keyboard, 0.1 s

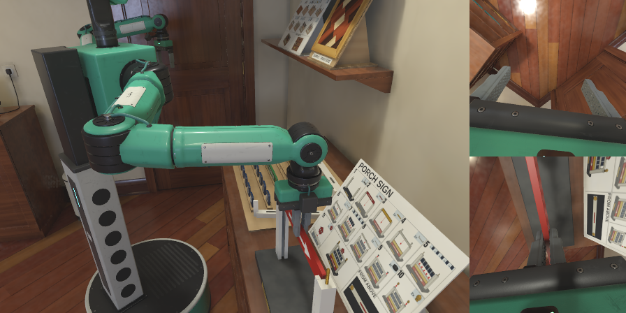R 124 458 545, 0 100 0, 99 0 13, 7. L -377 271 1685, 0 100 0, -67 0 74, 110. Base. Camera 705, -2 44 90, 100 5 0

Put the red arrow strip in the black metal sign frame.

R> f16 x7
